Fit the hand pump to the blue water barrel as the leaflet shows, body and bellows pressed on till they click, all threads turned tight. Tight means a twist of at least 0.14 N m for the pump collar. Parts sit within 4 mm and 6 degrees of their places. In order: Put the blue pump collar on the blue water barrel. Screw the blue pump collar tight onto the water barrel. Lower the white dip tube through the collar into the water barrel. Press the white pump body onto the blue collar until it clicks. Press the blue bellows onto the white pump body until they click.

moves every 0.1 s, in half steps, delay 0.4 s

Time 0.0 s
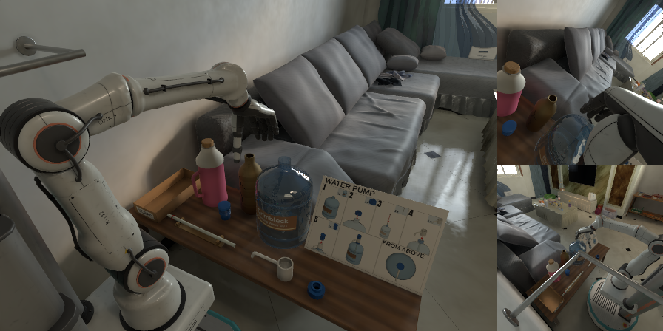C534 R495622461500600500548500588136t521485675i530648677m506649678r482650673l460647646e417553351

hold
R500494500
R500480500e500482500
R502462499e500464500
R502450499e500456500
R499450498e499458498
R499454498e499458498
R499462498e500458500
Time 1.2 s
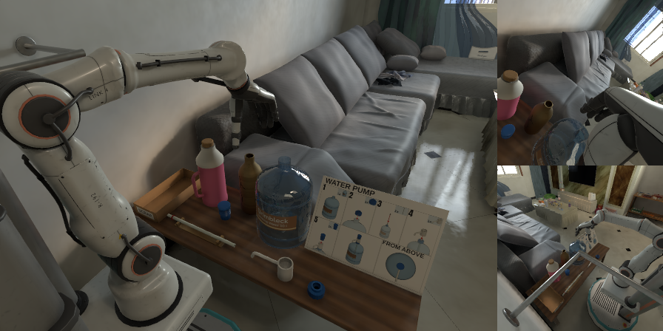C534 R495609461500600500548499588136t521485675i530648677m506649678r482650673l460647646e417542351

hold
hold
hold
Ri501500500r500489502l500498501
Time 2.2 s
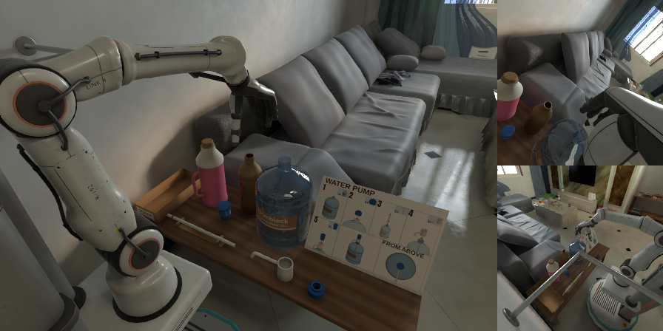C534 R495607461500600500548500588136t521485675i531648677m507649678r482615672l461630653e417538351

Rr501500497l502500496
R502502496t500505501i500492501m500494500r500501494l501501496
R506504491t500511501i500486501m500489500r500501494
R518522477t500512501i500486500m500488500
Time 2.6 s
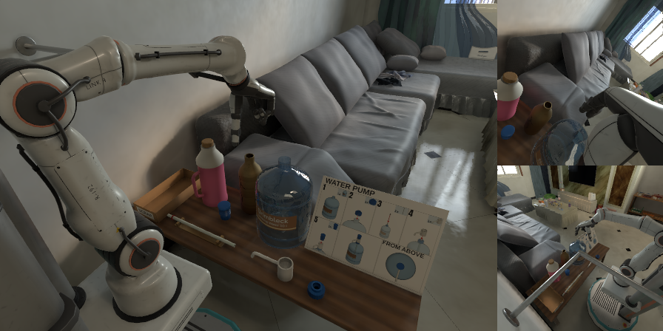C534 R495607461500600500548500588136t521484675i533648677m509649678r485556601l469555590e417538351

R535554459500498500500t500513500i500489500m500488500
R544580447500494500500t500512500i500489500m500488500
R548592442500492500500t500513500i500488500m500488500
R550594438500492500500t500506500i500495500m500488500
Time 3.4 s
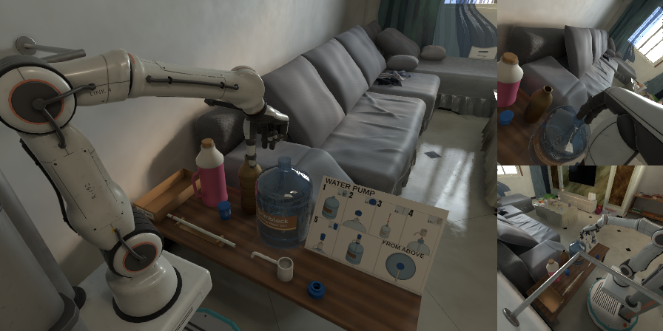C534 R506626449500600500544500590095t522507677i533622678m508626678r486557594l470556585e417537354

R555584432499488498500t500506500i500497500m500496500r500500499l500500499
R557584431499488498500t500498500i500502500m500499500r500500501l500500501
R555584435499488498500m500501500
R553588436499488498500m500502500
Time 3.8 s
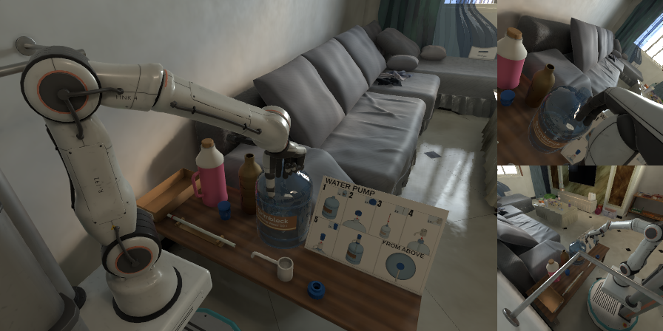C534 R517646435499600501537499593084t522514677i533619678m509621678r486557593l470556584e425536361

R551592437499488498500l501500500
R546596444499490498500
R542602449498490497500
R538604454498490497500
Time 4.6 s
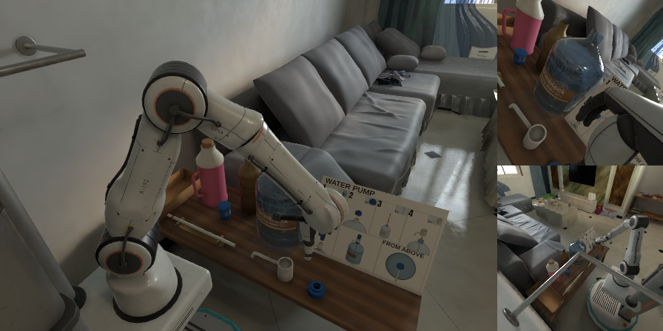C534 R540686408499600501521499598086t522513677i533620678m509620678r486557594l470556585e467546367

R507556493
R502530499
hold
R498498501
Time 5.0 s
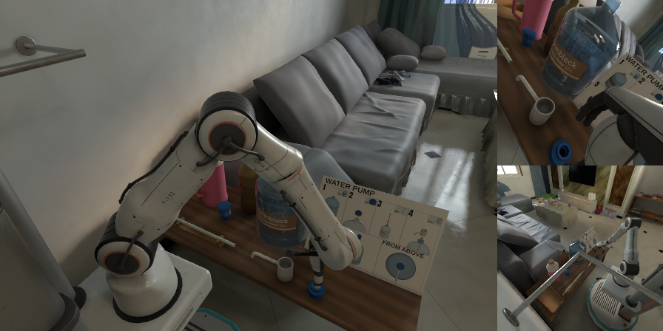C534 R546710401499600500516500599086t522513677i533620678m509620678r486557594l470556585e487559365

hold
hold
hold
hold
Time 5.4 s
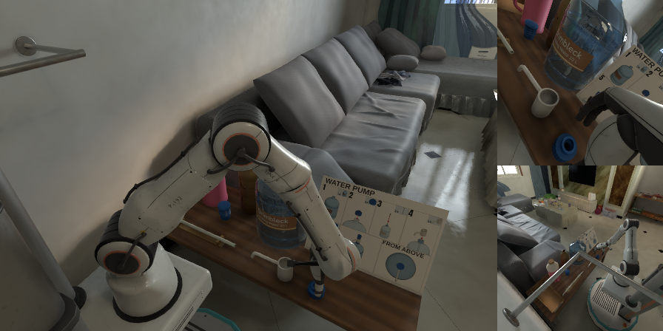C534 R547716401500600500516500599086t522513677i533620678m509620678r486557594l470556585e492565365

R497496500
hold
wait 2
R501508502t500505500i500495500m500495500
R501518502
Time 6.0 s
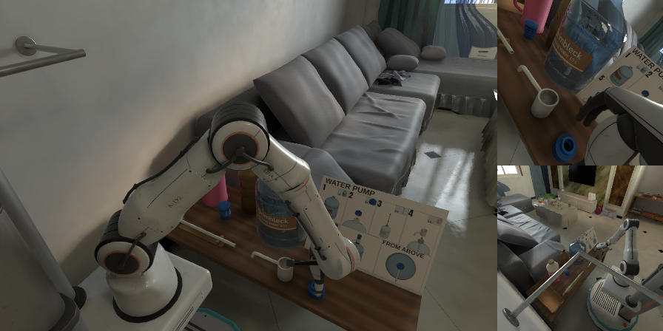C534 R546715401500600500516500599086t522513677i533620678m509620678r486557594l470556585e491564365

R501534502t500505500i500495500m500495500
R502544503t500504500i500495500m500495500
R501550502t500504500i500495500m500495500
R500546500t500504500i500495500m500495500
R500534500500500497500t500504500i500495500m500495500
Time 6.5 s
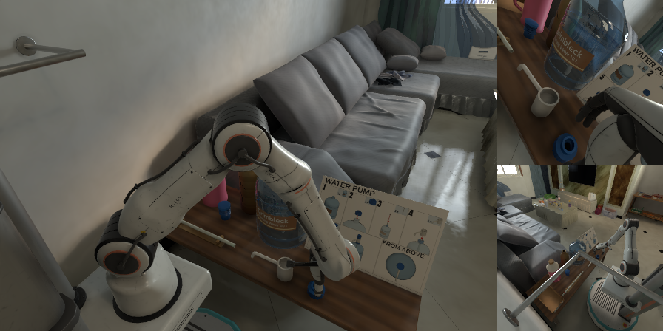C534 R547717401500600500516500599079t522516677i533616678m509617678r486557594l470556585e493565365

R498520501t499504500i500495500m500495500
R497508500t499504500i500495500m500495500
Rt500504500i500495500m500495500
Rt500504500i500495500m500495500
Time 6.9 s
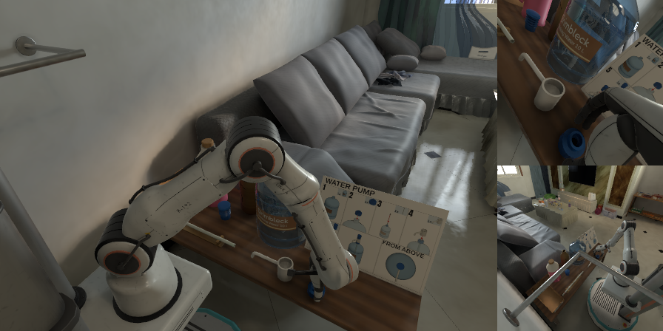C534 R547728401500600500516500599069t522521677i533611678m509611678r486557594l470556585e499573365

Rt500504500i500495500m500495500
Rt500504500i500495500m500495500
Rt500499500i500499500m500499500
Rt501508499i500497499m500497499r500500498l500500498
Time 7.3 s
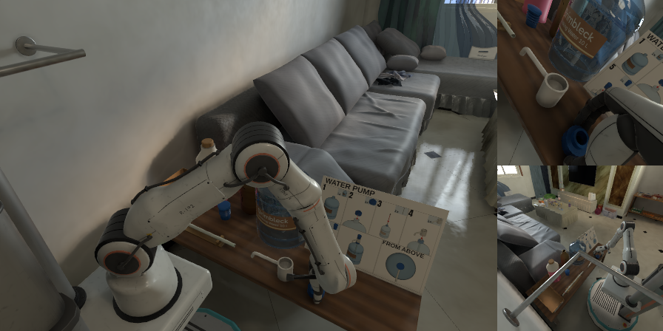C534 R547731401501600500516500599058t521525677i533605678m509605678r486557594l470556585e500575366

Rt501517497i499493498m500493497r500500496l500500496
Rt502525495i499490497m500490496r500500496l501500496
Ri499490498r500500496l501501496
Ri499489498m500489497r500500496l501501496
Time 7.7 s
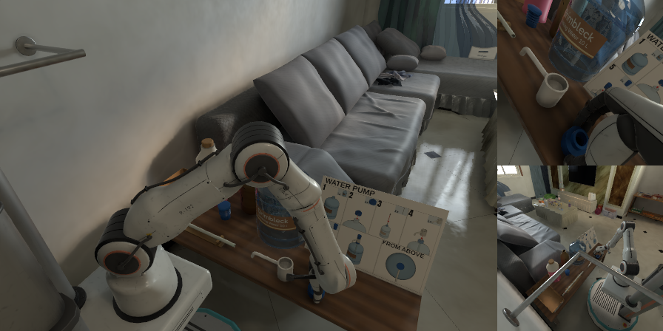C534 R547731401501600500516500599053t521526677i534601678m509601678r486557594l470556585e500575365

Rr500500496
Rr500501496l500501497
Rr499501496l500501497
hold
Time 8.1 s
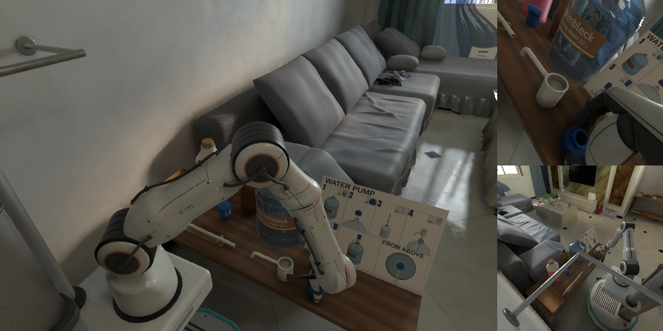C534 R547731401501600500516500599049t522529676i534600678m509600677r486557589l470556580e500575365

Rr499501496l500501497
R500496500
R500484500
R500468503r500502498l500501498
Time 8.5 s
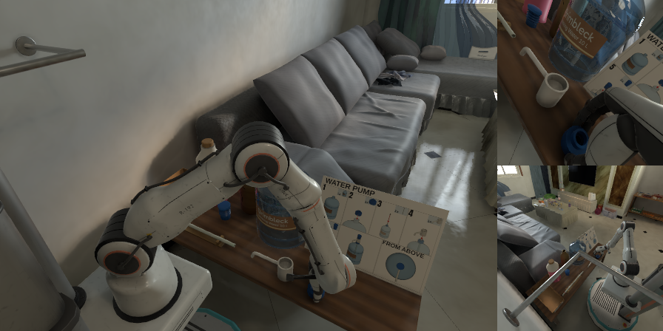C534 R547731401501600500516500599049t522529676i534600678m509600678r486558584l470558576e500575365

R496442508500494500500
R493422515500488500500
R494402526500480500500
R489390537500474503500
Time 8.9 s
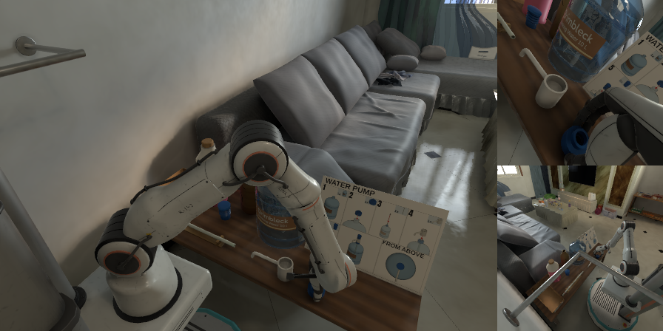C534 R547729401501600500516500599049t522529676i534600678m509600678r486558581l469559573e500574365

R488388545500470503500
R487392551500466503500
R484394555500464503500
R484396557500464503500
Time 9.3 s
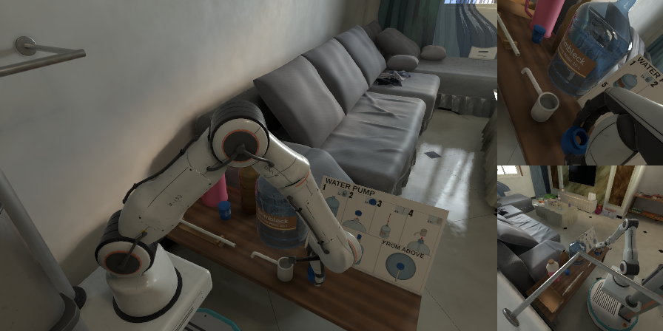C534 R546711406502600500504499600049t522529676i534600678m509600678r486560580l469560572e491564367

R484396560501462502500
R484398560501460502500
R483398563500460503500
R483398566500460503500
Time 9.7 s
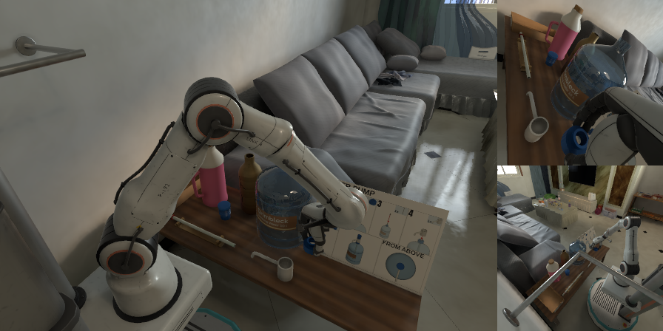C534 R543687417502600500479500598049t522529676i534600678m509600678r486560580l469560572e480555371

R481398567500460503500
R480402570500460503500
R480406573500462503500
R479410578500464503500
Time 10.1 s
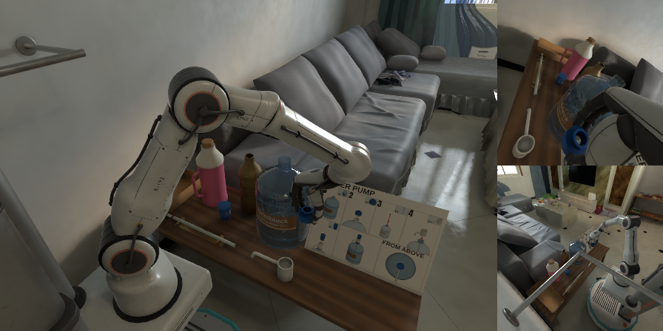C534 R539665430502600500452501587049t522529676i534600678m509600678r486560580l469560572e474551376

R476414585500466503500
R474426589500468503500
R472444593501472502500
R471464595501478502500
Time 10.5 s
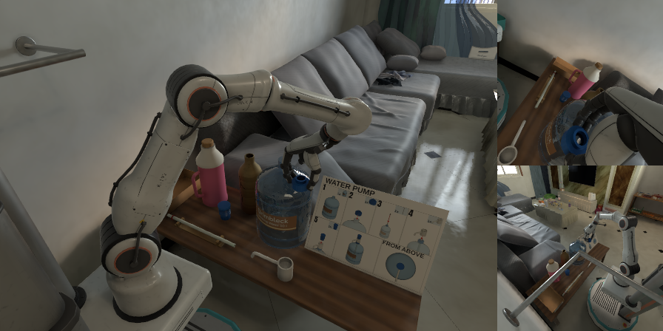C534 R535644445502600500428501570049t522529676i534600678m509600678r486560580l469560572e472551382

R476492580500488500500
R482516559500494500500
R490522534
R495520518
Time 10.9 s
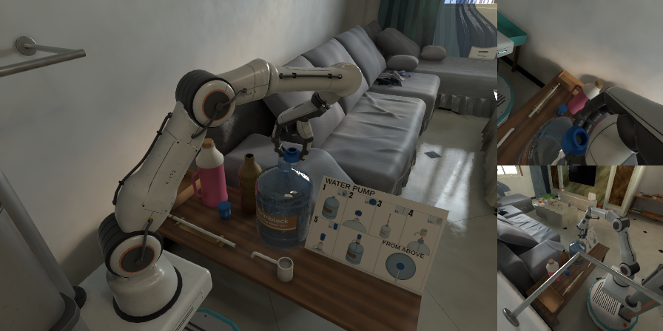C534 R530630464501600501415500552049t522529676i534600678m509600678r486560580l469560572e474556393

R497510507
hold
hold
hold
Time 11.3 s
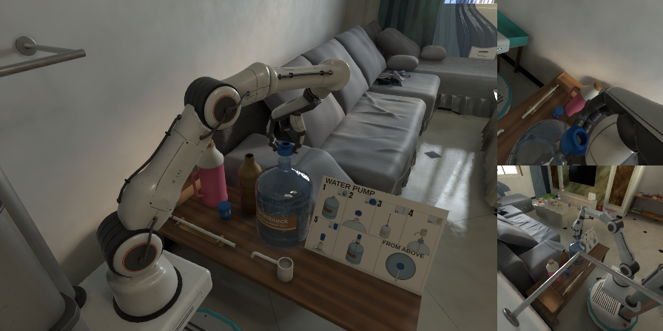C534 R527633475501600499412501548049t522529676i534600678m509600678r486560580l469560572e477562401

R499500498
hold
R499502498
R497506500
R497512500501500502500
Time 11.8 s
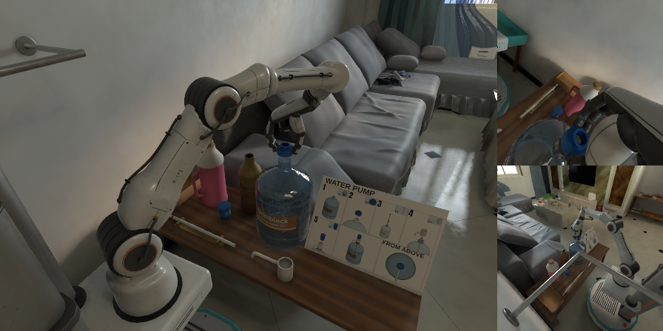C534 R526634476501600500412501548049t522529676i534600678m509600678r486560580l469560572e477562401

R497520500
R499522498
R499516498
R499506498
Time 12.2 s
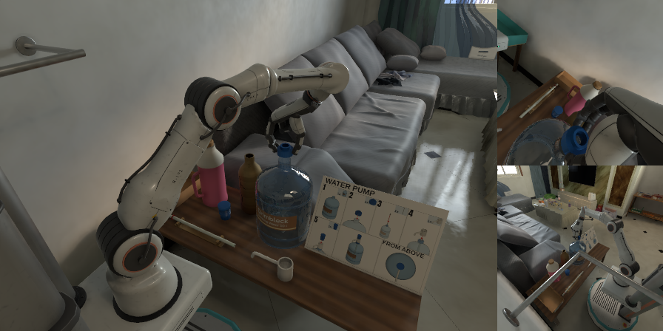C534 R526635476501600500412501548049t522529676i534600678m509600678r486560580l469560572e477562401

hold
hold
R497498500
hold
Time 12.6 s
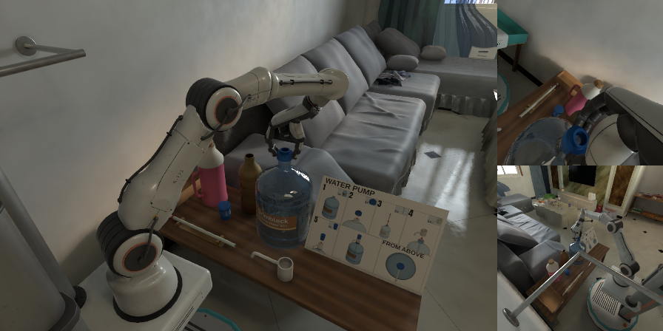C534 R526639476500600501412500548049t522529676i534600678m509600678r486560580l469560572e477563401

R499500498
R499502498
R499504498
R497506500
R497508500
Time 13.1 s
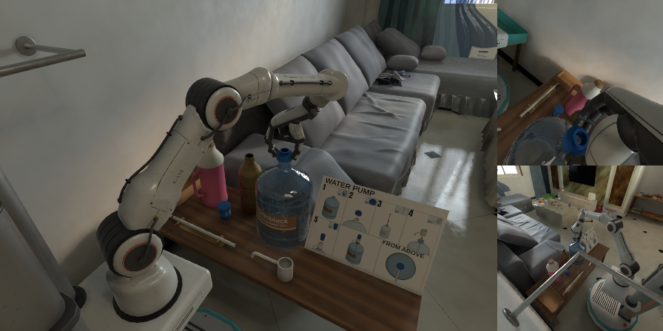C534 R526640476500600501412500548049t522529676i534600678m509600678r486560580l469560572e477563401

R499508498
R499506498
R499506498t500523495r500501499
R499508498
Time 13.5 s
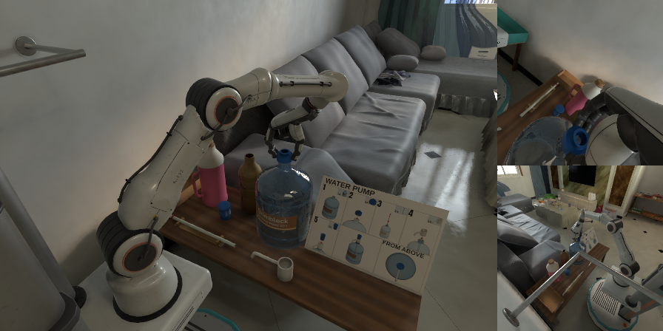C534 R526641476500600501412500548049t522529676i534600678m509600678r486560580l469560572e477563402

R499508498
R499498498
hold
hold
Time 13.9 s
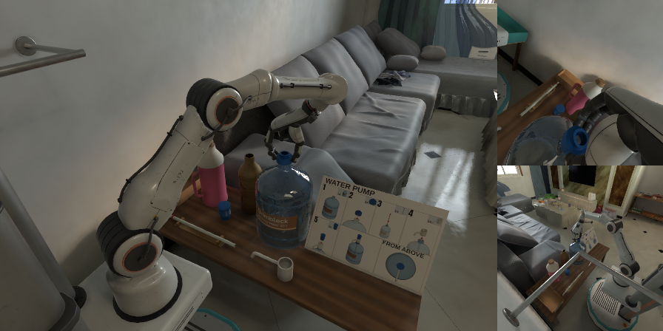C534 R526643476500600501412500548049t522529676i534599678m509600678r486560579l469560572e477563402

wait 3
R497500500500514500500
R497500500500532500500
R498502501500552497500
R498502501500566497500
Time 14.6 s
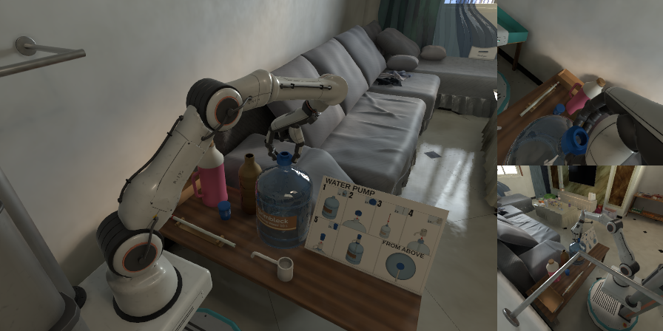C534 R526643476500600501412500548049t522529676i534599678m509600678r486561579l469560572e478563402

R499502498502574499500
R500502500502578499500
R499502498502576496500
R499502498502572496500
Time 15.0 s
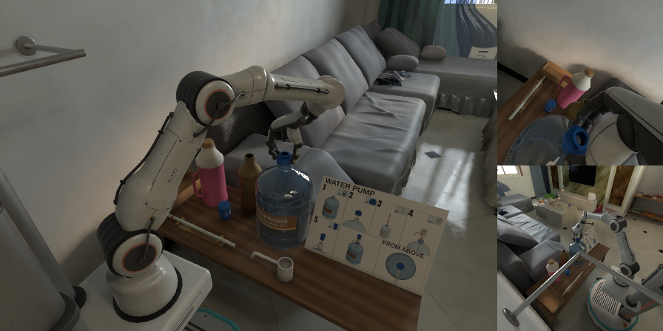C534 R526643476500600500430501571049t521529676i534599678m509599677r486561579l469560572e474558397

R499502498500568497500
R499502498500564497500
R497502500500556497500
R499502498500550497500
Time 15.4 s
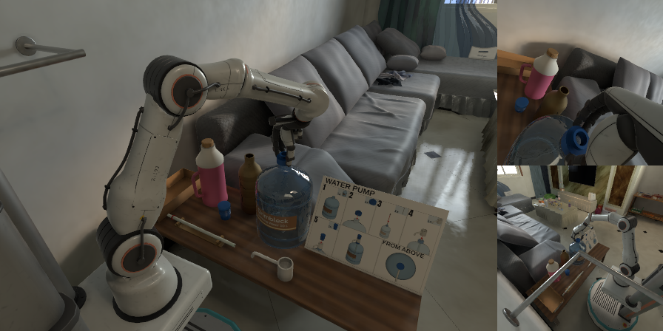C534 R526643476500600500479500598049t521529676i534599678m509600677r486561579l469560572e462547388

R499502498500544497500t503523495
R499502498500538497500
R497502500498536497500
R499502498499532498500
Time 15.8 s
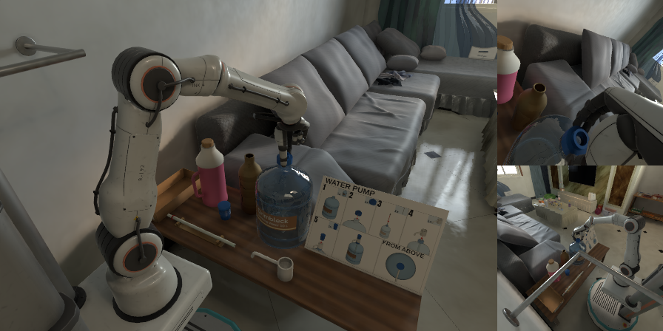C534 R526643476500600500525500597049t520529676i534599678m509600677r486561579l469560572e451542382

R497502500499530498500
R499502498497528500500
R497502500497528500500
R499502498499528498500
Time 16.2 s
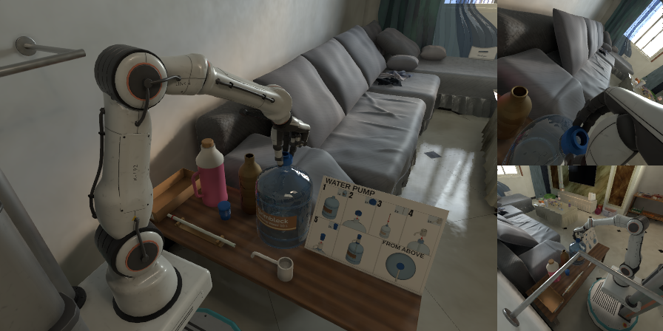C534 R526643476501600500552499585049t521529676i534599678m509600678r486561579l469560572e445540379

R499502498499530498500
R499502498500530500500
R497502500498532501500
R497502500497538500500
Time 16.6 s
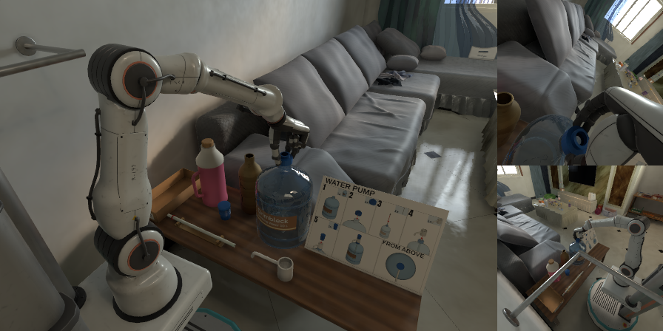C534 R526644476501600500570500572049t521529676i534599678m509600678r486561579l469560572e443539379

R497502500497546500500
R499502498499554498500
R500502500499566498500
R500502500497576500500
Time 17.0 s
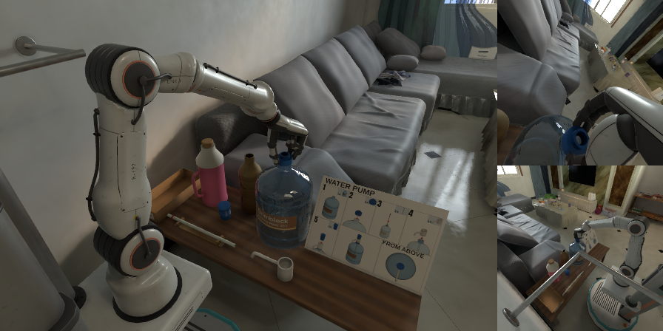C534 R526644476500600500585500553049t521529676i534599678m509600678r486561579l469560572e441539380

R500500500497582500500
R499500498497584500500
R499500498497584500500t504523496i498489498
R499500498498584501500
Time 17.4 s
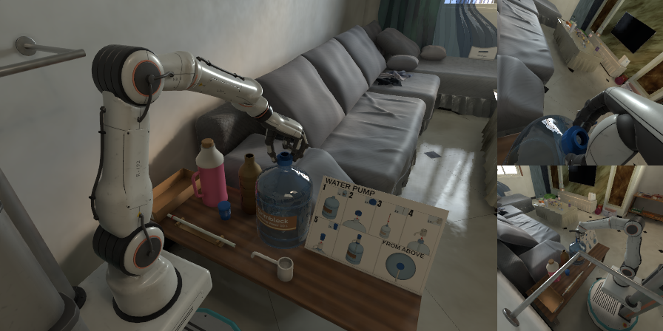C534 R527644476501600501599499511049t521529676i534599678m509600678r486561579l469560572e442541385

R500500500498582501500
R500502500498582501500
R499502498498580501500
R499502498498576501500
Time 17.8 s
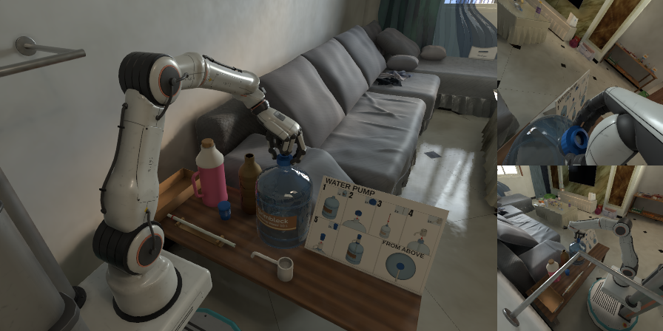C534 R526644476501600500587499451049t522530676i534600678m509600678r486561579l469560572e447547399

R499502498498560501500
R499502498500542503500
R499502498500522503500
hold
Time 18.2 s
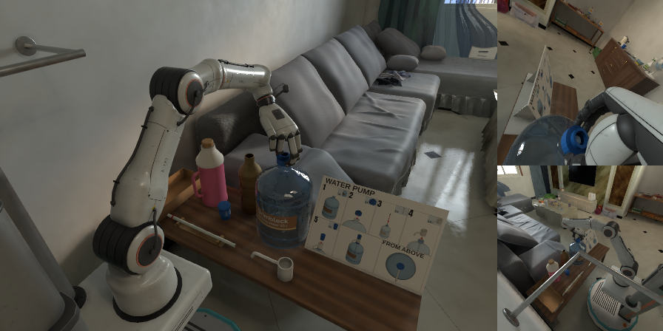C534 R526644476501600500544500410049t522530677i534600678m509600678r486561579l469560572e456559414

Rt501522495i498487497m500488496
hold
R499502498500500500500t500517497i498490498m500491497
R499500498500502500500t500506499i499497499m500497499
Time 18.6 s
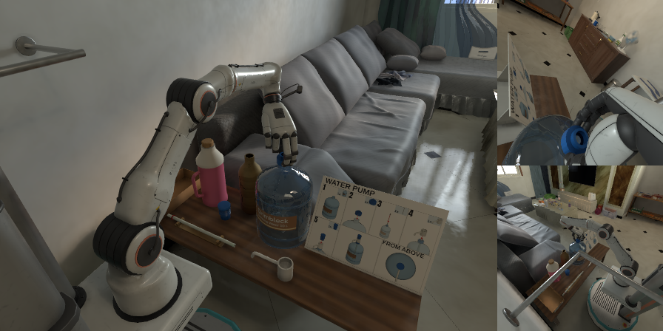C534 R526644476500600499519499402049t523530677i534600678m509600678r486561579l469560572e462567420

R499500498500504500500t500499500i500501500m500501500
Ri500502500m500501500
R499500498500498500500t501498500i500502500m500502500
R500500500500488500500t501498500i500502500m500502500
R500500500500480500500t500495500i500507500m500506500r500499502l500499502
R499498498500474500500t499497500i500505500m500506500
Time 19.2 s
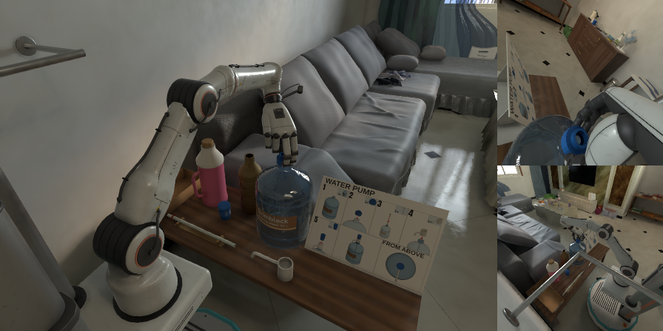C534 R526644476500600499517499402051t522529677i534601678m509601678r486561579l469560572e462568420

R499498498500466500500t499499500m500504500r500499507l501497507
R499496498500448500500t499501500m500501500r500499505l501498504
R499496498500430500500r500498510l501498508
R499496498501420502500
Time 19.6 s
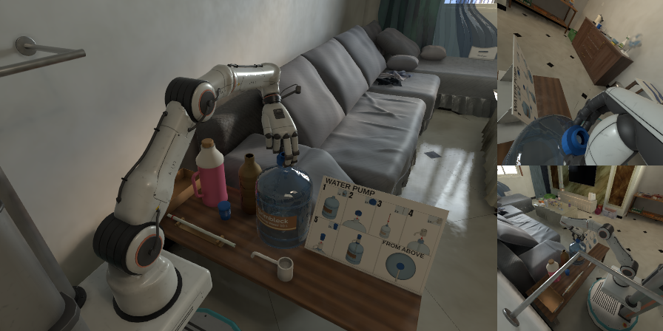C534 R526644476500600499525499403057t523526677i534604678m509604678r486560579l469559572e461566419

R500496500501418502500r500499507l501499506
R500496500504418502500
R499496498505418504500
R502498496505418507500
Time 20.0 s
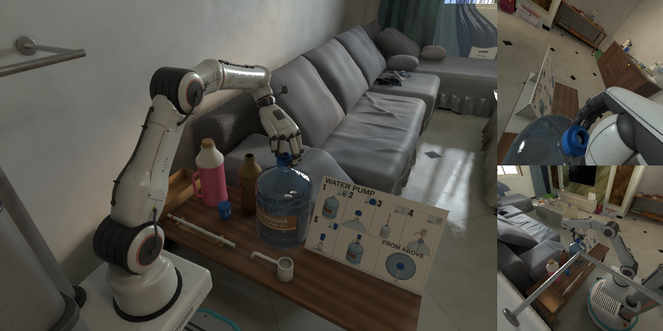C534 R526645476500600499560499420062t522525677i534608678m509608678r486558587l469556578e454557412

R503498498504418509500
R503498498502428510500
R502496499501436509500
R503496500501446509500
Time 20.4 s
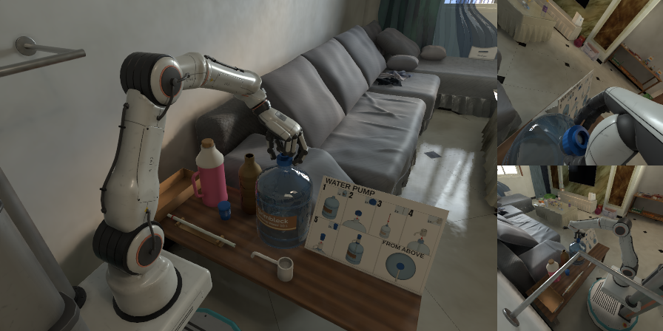C534 R526645476497600499595502469062t522525677i534608678m509608678r486557594l470555584e447546397

R503496500500452507500
R503498500500456507500
R502498499499456506500
R502498499499458506500
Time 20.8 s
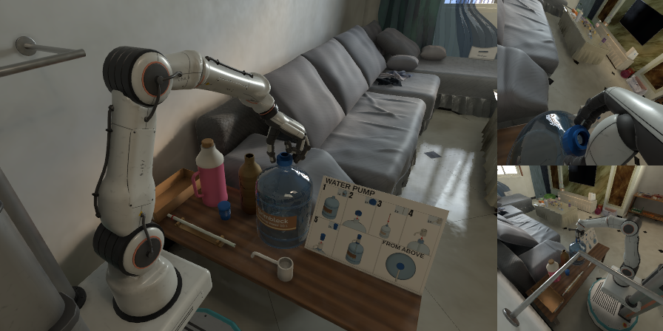C534 R526645477491599496596510524062t522525677i534608678m509608678r486557594l470555584e445542387

R500498500497458507500
R500498500496456505500
R500498500498454504500
R500500500498454504500
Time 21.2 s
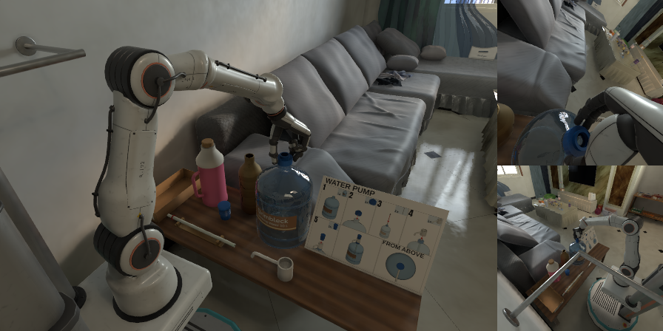C534 R527645477488599490581515556062t522525677i534608678m509608678r486557594l470555584e447542386

R498498501500452503500
R497498500500450503500
R496498498500448503500
R497498500500446503500
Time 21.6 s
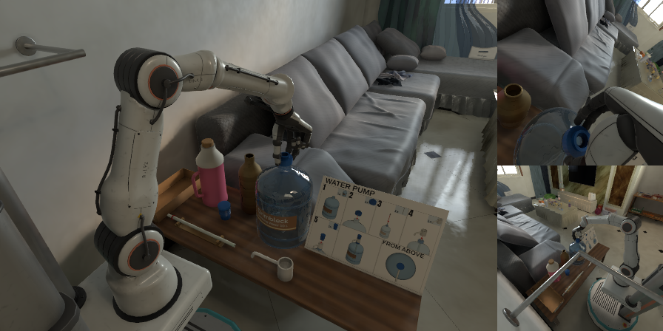C534 R526645477490598483558519579062t522525677i534608678m509608678r486557594l470555584e451543387

R496500498500442503500
R496498498501440504500
R496498498501440504500
R496498498501452502500
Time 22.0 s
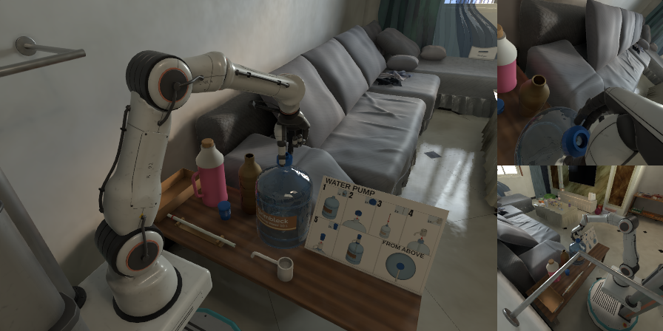C534 R526645477496598479524521595062t522525677i534608678m509608678r486557594l470555584e455545389

R498498497501466502500t499501500
R499498498500482503500
hold
hold
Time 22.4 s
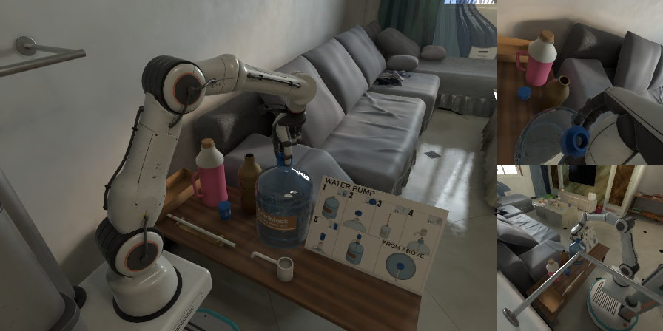C534 R526645477505598479480521596062t522525677i534608678m509608678r486557594l470555584e461549393

hold
hold
Rt499502500
R499500496
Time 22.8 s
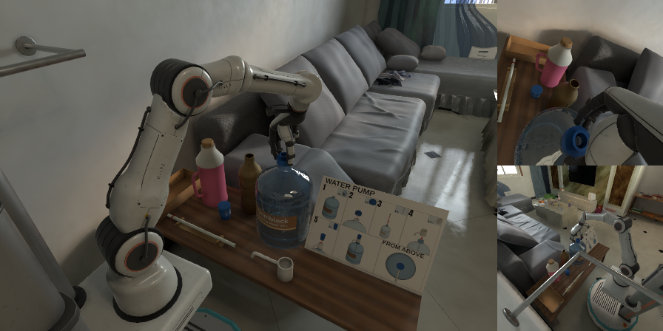C534 R526645477508598481465521591062t522525677i534608678m509608678r486557594l470555584e463550394

hold
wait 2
R499498498500504500500t500501500i500495500m500495500
R499498498500506500500t501500500
R499498498500506500500i500494500m500495500
